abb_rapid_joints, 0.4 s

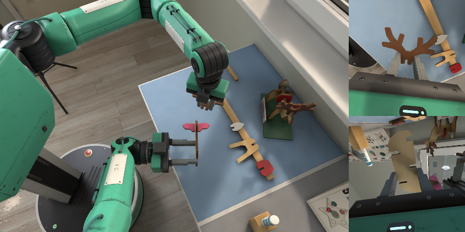R joints 96 -7 -129 108 0 -99 130, 569 132 132, 97 24 1, -24 97 0, 45. L joints 79 54 -73 106 86 -99 133, 573 292 148, 1 0 -100, 99 -13 1, 29. Torso joints 580. Base. Camera 612 -102 798, -17 45 -88, 96 26 -6
T_ROB_R: MoveAbsJ [96.3,-6.9,-128.7,107.7,-0.2,-98.6,130.1], vmax, fine, tool0;
T_ROB_R: g_MoveTo 45.0;
T_ROB_L: MoveAbsJ [79.4,53.6,-72.9,105.6,85.5,-99.4,133.3], vmax, fine, tool0;
T_ROB_L: g_MoveTo 28.6;
Set_torso [579.6];
Set_base [0.0,0.0,0.0];

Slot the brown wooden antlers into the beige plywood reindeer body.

T_ROB_R: MoveAbsJ [96.3,-6.9,-128.8,107.6,-0.2,-98.6,130.1], vmax, fine, tool0;
T_ROB_R: g_MoveTo 35.4;
T_ROB_L: MoveAbsJ [84.7,48.0,-72.4,108.6,90.5,-103.5,164.4], vmax, fine, tool0;
T_ROB_L: g_MoveTo 18.8;
Set_base [0.1,0.3,0.0];
